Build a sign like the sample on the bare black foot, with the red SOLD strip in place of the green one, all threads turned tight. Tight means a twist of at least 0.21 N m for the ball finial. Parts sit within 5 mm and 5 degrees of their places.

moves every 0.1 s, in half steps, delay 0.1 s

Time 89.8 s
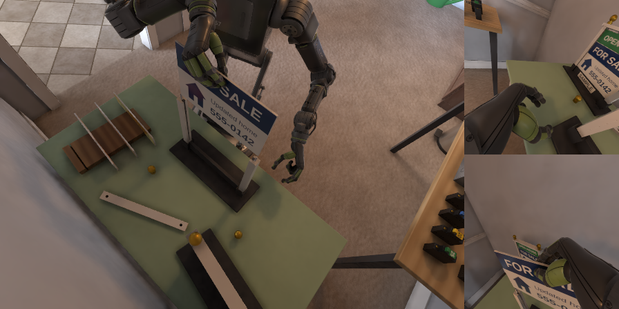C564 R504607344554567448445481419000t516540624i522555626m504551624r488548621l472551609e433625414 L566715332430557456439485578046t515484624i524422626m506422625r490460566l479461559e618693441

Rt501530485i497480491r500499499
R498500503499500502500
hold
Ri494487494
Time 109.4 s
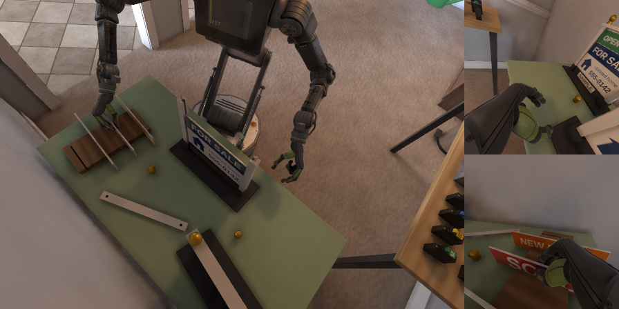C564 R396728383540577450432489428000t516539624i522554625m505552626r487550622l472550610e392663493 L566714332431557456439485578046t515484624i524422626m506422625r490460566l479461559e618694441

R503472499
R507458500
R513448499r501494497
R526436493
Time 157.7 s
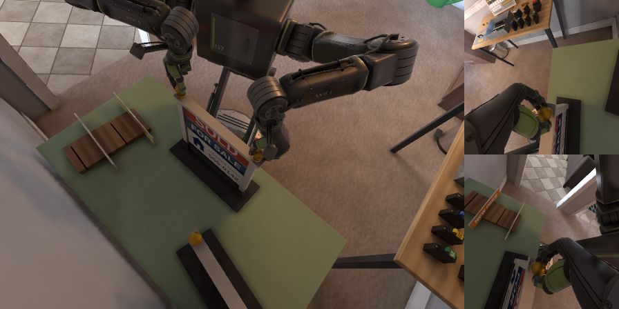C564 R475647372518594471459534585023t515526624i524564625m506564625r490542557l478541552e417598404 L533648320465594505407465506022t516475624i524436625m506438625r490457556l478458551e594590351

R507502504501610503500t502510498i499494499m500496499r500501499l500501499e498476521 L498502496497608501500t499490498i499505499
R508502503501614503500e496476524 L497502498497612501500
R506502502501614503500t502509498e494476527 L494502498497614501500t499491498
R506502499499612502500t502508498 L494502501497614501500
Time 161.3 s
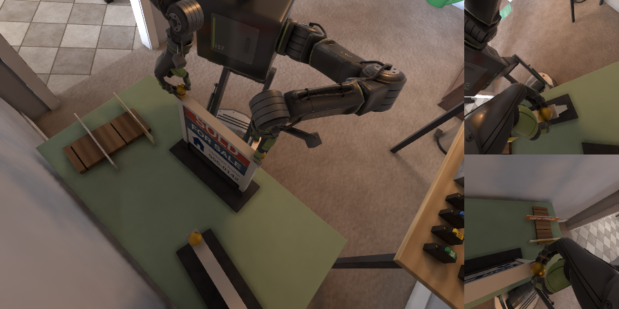C564 R474647371534594505407534489027t516523625i524565626m507565625r490542559l478541553e430571423 L533649320487594469463466414026t514477625i524435626m506436626r490458558l478459553e594603344

R504502498501388498500t500496500i500508500 L493502503499388502500t500505500m500490500l500500503
R506502499500388500500t500499500l501498504 L493500503499388502500t500502500r500500502l501502505e522488514
R507502500498388499500r500500502 L494500501500388500500t500499500r500500502l501502503
R506502502498388499500l501499503e456544497 L496500499500388500500l501501503e526488519
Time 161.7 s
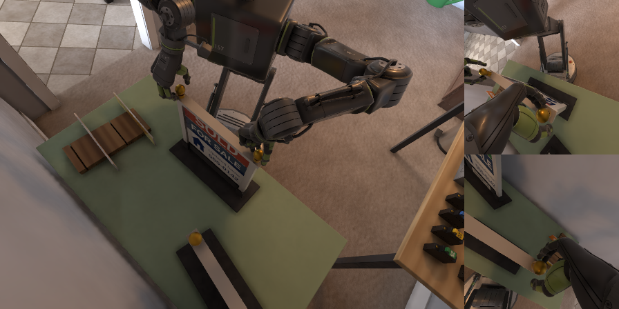C564 R475647371520594529445535424042t515518625i523575626m507575625r490542561l478540556e419579424 L533649320514594469538466414042t515482625i524426626m506425626r490458561l478460556e597601346

R505504503500388500500r500500502 L497502498499388502500r500500502
R507502504500386500500r500500502l500500502 L497502498499388502500r500500502e527478525
R507502504500386500500 L498502496500386500500r500500502
R504502505500388500500r500500502e483544479 L499500497500386500500e517470528
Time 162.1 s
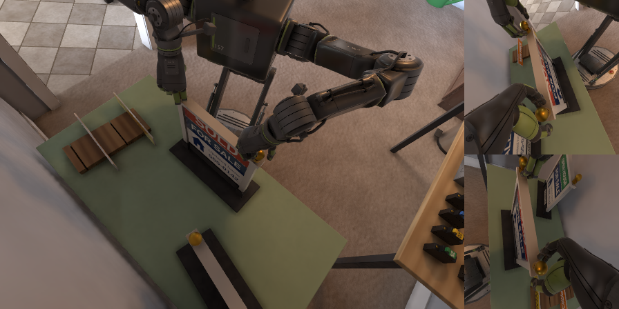C564 R475648371493594534520535408041t515519625i523575626m507575625r490542563l479539559e410590422 L533649320533594490589465471041t515482625i524425626m506425626r490458563l479461559e603598350

R503504507500388500500r500499501 L501502498499388502500r500501501
R502502508500388500500e495538471 L501500498499390502500e506462528
R502502508501390498500r500499501 L502500497500392500500r500501501
R502502508501390498500 L503500499500390500500r500501501e502496504
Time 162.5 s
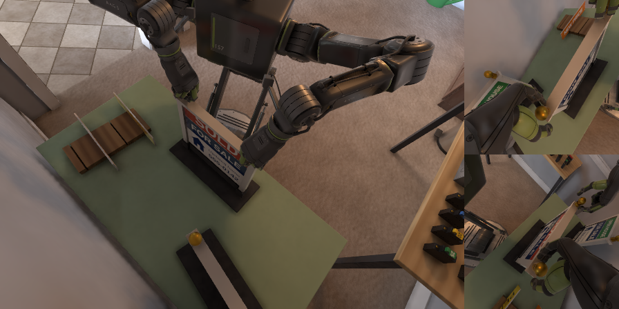C564 R475648372470594517582535454041t515519625i523575626m507575625r490541565l478539560e407600416 L533649320530594518581465547041t515481625i524425626m506425626r490459565l479461559e606592356

R500502507500390500500 L504502501500388500500e504524486
R498502506500388500500 L506502499499386502500e495512489
R497502508500386500500 L506500499499386502500
R494502508500386500500e523516465 L505500503500388500500e473482497
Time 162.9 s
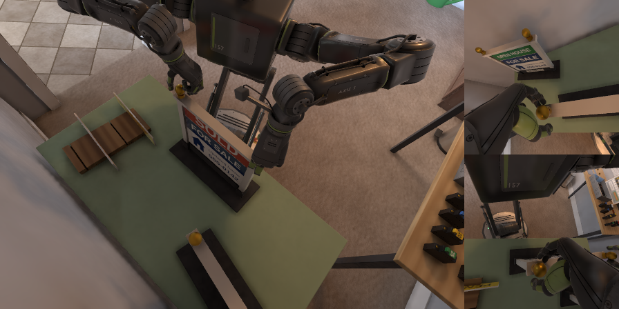C564 R475648372468594490590534529041t515519625i523575626m507575625r490541566l478539560e409607408 L533649320507594534520465592041t515481625i524425626m506425626r490460566l479461559e606593355

R494500506500388500500e527508467 L504500505500388500500
R494502506500388500500e525502473 L504502505500386500500
R495502504502388501500e522474488 L503500507500386500500
R493502503502388501500e523442505 L503500507500388500500
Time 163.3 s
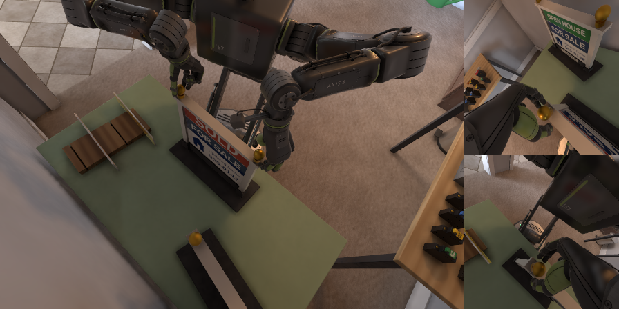C564 R475648372487594469538534586041t515519625i523575626m507575625r490541566l479539560e414610401 L533649320480594528445465576041t515482625i524425626m506425626r490460566l479461559e600588355

R493502503500388500500e523426520 L502500508500388500500
R494502501500402500500e516450515 L502502508500402500500
R494500501500424500500 L500502507500424500500
R497502501500454500500 L499502504500454500500
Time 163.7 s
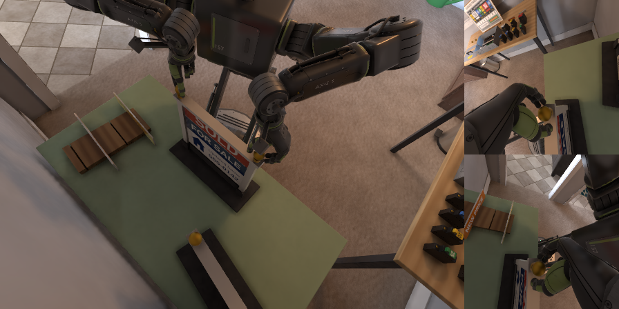C564 R475648372513594468465534587041t515519625i523575626m507575625r490541566l479539560e418599404 L533649320466594505407466513041t515481625i524425626m506425626r490460566l479461559e592583355

R500502500500482500500 L499502502500482500500
hold
R501502503500500500500 L501502503500500500500
hold
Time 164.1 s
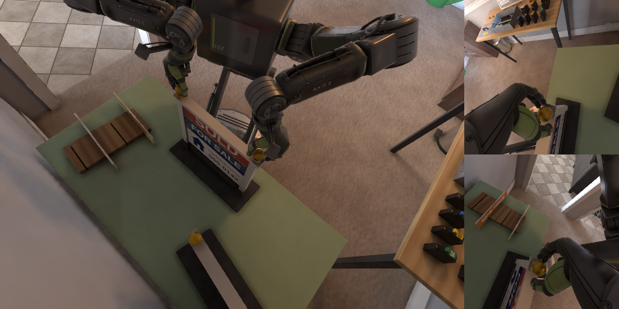C564 R475648372519594472448534578041t515519625i523575626m507575625r490541566l479539560e418600403 L533649320466594498406466493041t515481625i524425626m506425626r490460566l479461559e590583355

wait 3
L499500502
hold
hold
Rt500503500i500497500m500498500 Lt500498500i500502500m500502500
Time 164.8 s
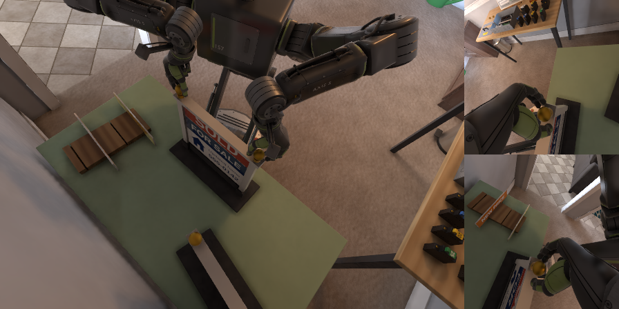C564 R475648372519594472448534578041t515519625i523575626m507575625r490541566l479539560e418600403 L533649320466594498406466493041t515481625i524425626m506425626r490460566l479461559e590583355

R500504500t500506500i500494500m500495500 L497504501t500494500i500505500m500506500
R499508497t500506500i500494500m500495500 L494506501i500506500
Rt500506500i500493500m500495500 L494506501t500495500i500506500m500506500
R500506500t500505500m500495500 Lt500495500i500506500m500505500
Rt500505499i500497499m500497499 Lt500499500i500501500m500502500
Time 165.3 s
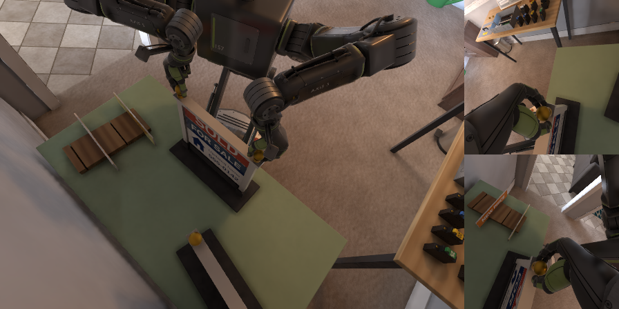C564 R475649371519594472448534578029t515525625i523568626m507570625r490541566l479539560e418601402 L532650320466594498406466493029t515476625i524431626m506431626r490460566l479461559e589583355

R501502503500504500500t501510497i500494498m499495498r500500498l500500498 L499500502500504500500t501492498i499504499m500504498r500500499l500500499
R501502503500524500500t501511497r500500497l501500497e501488506 L500502500500524500500t501485496i499507498m500507497r500500497l500500497
R501502503499548502500 L500502500500548500500t501488497m500506498
R504502505497578501500t502512497i499495499m500494498r500500497l501501497e498482513 L500502500500578500500t500488497i499507498m500506498r500500497l501500497
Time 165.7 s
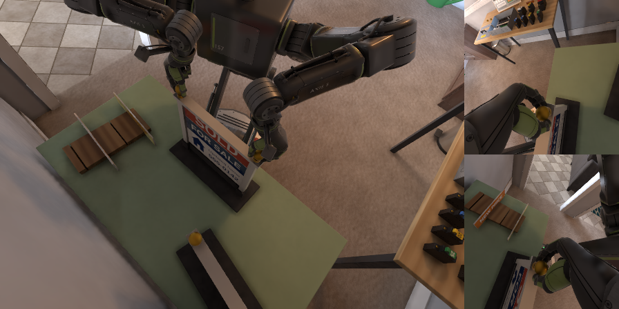C564 R475649371517594471453534582023t515528624i524564625m506567625r490541564l479539558e418600403 L532650320466594500406466500024t516473624i524433625m506434625r490460564l479461558e590583355

R504502505498600499500r500500497 L498502499500600500500r500500497l501499498
R503502502498610499500t502513497l500500498e492480523 L498502499499610502500t499489497l501499498
R504502501498612499500r500500497l500500498 L496502499499612502500r500500497l500500498
R504502501498614499500e486478532 L496500499500612500500e538524501
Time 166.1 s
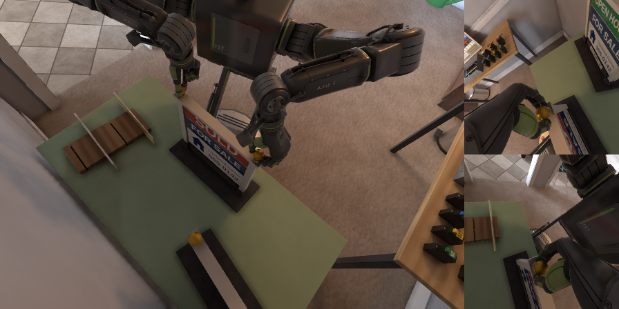C564 R475649371494594467515534593023t514528624i524564625m506567625r491541560l479540555e417597406 L532650320474594522427466560023t516473624i524434625m506435625r490460561l479460555e597587354

R502504501498614499500t502511497r499501497l500501498 L496500502498614499500t499488497m500506498r500499497l500500498
R502504501497612501500t502510497i499496499m500495499l500501498e488472540 L496502502498614499500
R502504501497612501500t502510498i499497499m500496499 L496502502500612500500
R500504500498612499500t502510498r500501499l500501499e496464545 L495502504500612500500r499499499l500499499e522530495
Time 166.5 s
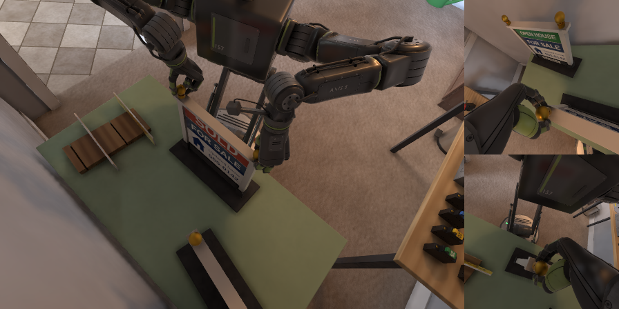C564 R474649371471594482580534550023t514527624i524564625m506567625r490541557l479541552e415592413 L532650320499594534497466594023t516473624i524434625m506435625r491459558l479460553e605594353

R498502499500612500500m500496499l500501499 L497502505500612500500
R498502499499612502500r500501499e512452547 L497502505501614498500
R498504499499612502500e523446549 L498502506501614498500r500499499l500499499
R498504499500612500500 L500502507501612498500
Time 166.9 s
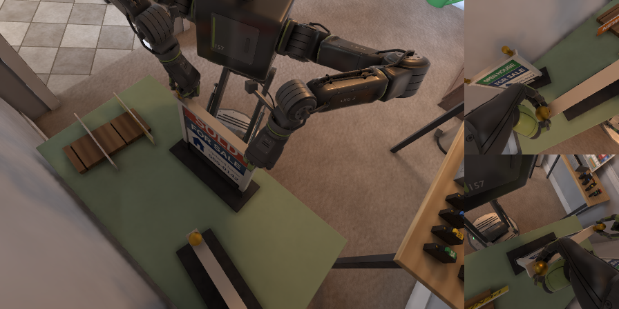C564 R474649371467594510590534474023t514527624i523564625m506567625r490542556l478542551e415584422 L532650320525594524568466565023t516473624i524434625m506435625r490458557l478459552e608601351

R497504501500612500500e547436545 L500502507500612500500e485518483
R497504501499610502500 L500502507500610500500
R496504502499606502500e557446533 L501502506501606498500
R495504504499604502500e531474515 L501502506499606497500t498489497i499505499r500499500
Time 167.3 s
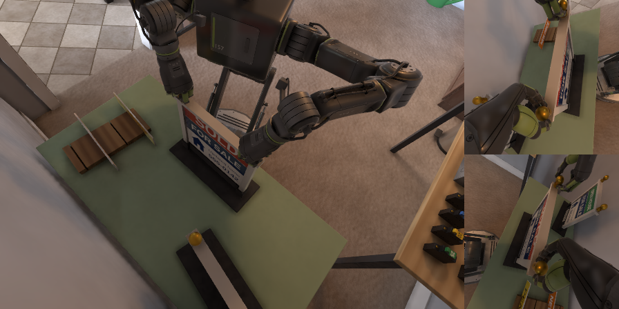C564 R474649371482594529550534420023t514527624i523564625m506567625r490542556l478542551e424571432 L532650320534594501594466504023t516473624i524434625m506435625r490458556l478458551e606606348

R493504503500606500500e508498496 L501502506499606497500
R493504503500610500500e494512479 L502502504499608497500
R495504504502612501500e488520468 L502502504499612497500
R497502505502612501500e492520461 L503502502498612499500
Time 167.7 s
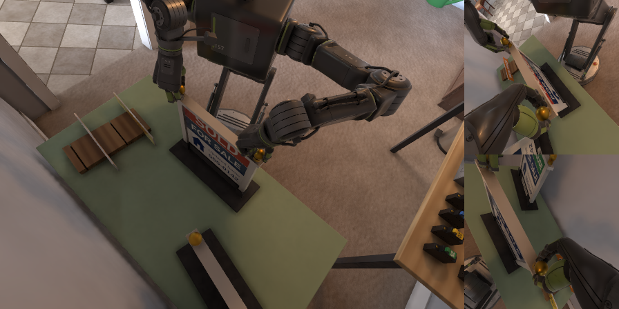C564 R475649371512594532469534411023t514527624i523564625m506567625r490542556l478542551e428569432 L533650320522594474562466429023t516473624i524434625m506435625r490457556l478458551e600608344

R497502505500614500500e514504468 L503502502498612499500
R498502506500614500500e528494476 L506502502499614497500e473492494
R500502507500612500500 L504502501499612497500e478468505
R500502507500596500500 L503502502498596499500e486466507
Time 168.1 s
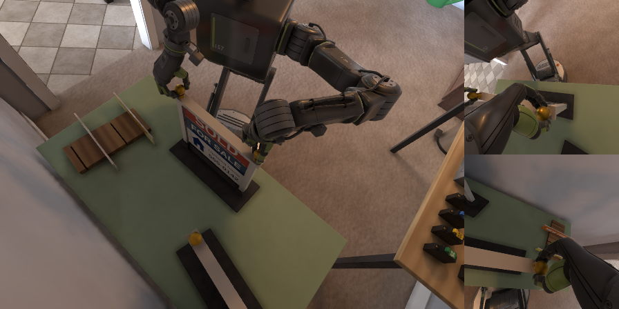C564 R475649371532594513413534464023t514528624i524564625m506567625r490542556l478542551e430570426 L532650319495594466488466407023t515473624i524435625m506435625r490457556l478458551e594609341

R498502506500574500500t503510497r500501500 L502500501498574499500
R501502503500544500500 L500500500498544499500
R499502502
Rt503511498i499496499m500495499
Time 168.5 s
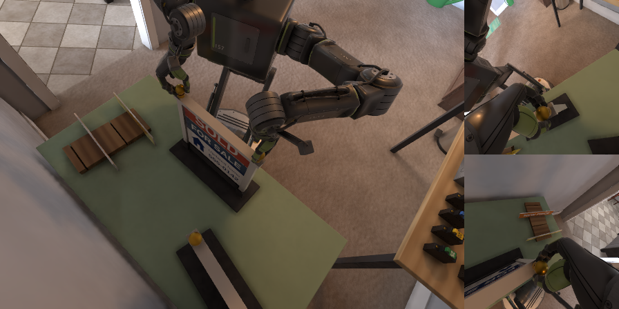C564 R475649371533594494407534515023t515528624i524564625m506567625r490543556l478542551e437566424 L532650320479594474440466427023t515473624i524435625m506435625r490457556l478458551e592605342

R498502503501500498500t503513497i499494499m500493498
R501502503
Rt502512497i499495499m500494498 Lt499490497i499504499m500505498
R501502503500482500500t501505499i500498499m500497499 L498502503499484502500t499496499i500502499m500502499e499480509
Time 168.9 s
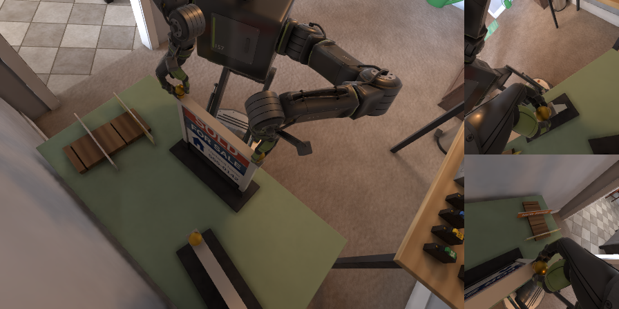C564 R475649371534594494407534517023t516528624i524564625m507567625r490543556l478542551e437567424 L532650319479594474439466428023t515473624i524435625m506435625r490457556l478458551e592605342

R499502502500460500500t500499500i500501500m500501500 L498500503499460502500t500501500i500499500m500499500e501472513
R497502501500430500500t499497500i500503500m500503500 L497498505499430502500t501502500i500497500m500497500
R499500497501404498500t499496500i500505500m500505500 L496498507500406500500t502504500i500495500m500495500e510490507
R501500498501392498500t499492500i500509500m500508500r500499502l500499501 L495500504500392500500t501507500i500492500m500492500r500501502l500501501e515488510
